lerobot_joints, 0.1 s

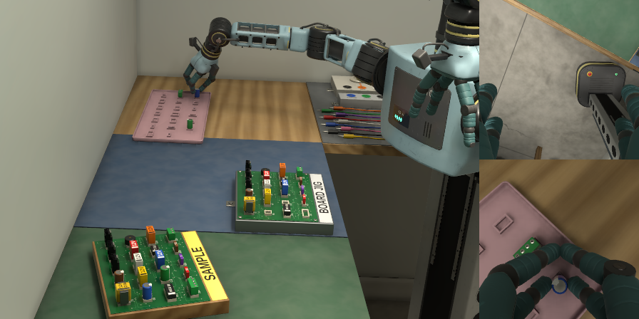R joints 109 101 -106 72 -116 71 -43, 336 -784 41, 15 -47 -87, -95 -30 -1, 0, tips 19 -6 132, 19 8 132, -19 16 131, -19 -15 131. L joints 169 47 -146 73 -51 115 -81, 402 401 355, 0 0 -100, 0 -100 0, 112, tips 19 66 131, 19 -66 131, -19 -66 131, -19 66 131. Torso joints 632. Base. Camera 1200 1217 755, -42 -81 -40, -90 44 5
{"right_j1.pos": 109.5, "right_j2.pos": 101.2, "right_j3.pos": -105.7, "right_j4.pos": 72.3, "right_j5.pos": -115.7, "right_j6.pos": 70.8, "right_j7.pos": -42.6, "right_grip.pos": 0, "right_thumb_x.pos": 18.8, "right_thumb_y.pos": -5.6, "right_thumb_z.pos": 131.5, "right_index_x.pos": 18.6, "right_index_y.pos": 8.1, "right_index_z.pos": 131.5, "right_middle_x.pos": -18.6, "right_middle_y.pos": 15.9, "right_middle_z.pos": 131.0, "right_ring_x.pos": -18.6, "right_ring_y.pos": -14.8, "right_ring_z.pos": 131.4, "left_j1.pos": 168.6, "left_j2.pos": 46.5, "left_j3.pos": -146.3, "left_j4.pos": 72.6, "left_j5.pos": -50.6, "left_j6.pos": 114.9, "left_j7.pos": -80.7, "left_grip.pos": 100, "left_thumb_x.pos": 18.6, "left_thumb_y.pos": 66.1, "left_thumb_z.pos": 131.1, "left_index_x.pos": 18.6, "left_index_y.pos": -66.1, "left_index_z.pos": 131.0, "left_middle_x.pos": -18.6, "left_middle_y.pos": -66.1, "left_middle_z.pos": 131.0, "left_ring_x.pos": -18.6, "left_ring_y.pos": 66.1, "left_ring_z.pos": 131.0, "t1.pos": 632.3, "forward.pos": 0.0, "left.pos": 0.0, "turn_left.pos": 0.0}

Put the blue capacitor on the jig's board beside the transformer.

{"right_j1.pos": 109.5, "right_j2.pos": 101.2, "right_j3.pos": -105.7, "right_j4.pos": 72.3, "right_j5.pos": -115.7, "right_j6.pos": 70.9, "right_j7.pos": -42.6, "right_grip.pos": 0, "right_thumb_x.pos": 18.8, "right_thumb_y.pos": -2.4, "right_thumb_z.pos": 129.4, "right_index_x.pos": 18.6, "right_index_y.pos": 4.7, "right_index_z.pos": 129.2, "right_middle_x.pos": -18.6, "right_middle_y.pos": 10.9, "right_middle_z.pos": 129.0, "right_ring_x.pos": -18.6, "right_ring_y.pos": -8.8, "right_ring_z.pos": 129.4, "left_j1.pos": 168.6, "left_j2.pos": 46.5, "left_j3.pos": -146.3, "left_j4.pos": 72.6, "left_j5.pos": -50.6, "left_j6.pos": 114.9, "left_j7.pos": -80.7, "left_grip.pos": 100, "left_thumb_x.pos": 18.6, "left_thumb_y.pos": 66.1, "left_thumb_z.pos": 131.1, "left_index_x.pos": 18.6, "left_index_y.pos": -66.1, "left_index_z.pos": 131.0, "left_middle_x.pos": -18.6, "left_middle_y.pos": -66.1, "left_middle_z.pos": 131.0, "left_ring_x.pos": -18.6, "left_ring_y.pos": 66.1, "left_ring_z.pos": 131.0, "t1.pos": 632.3, "forward.pos": -0.1, "left.pos": 0.0, "turn_left.pos": 0.0}
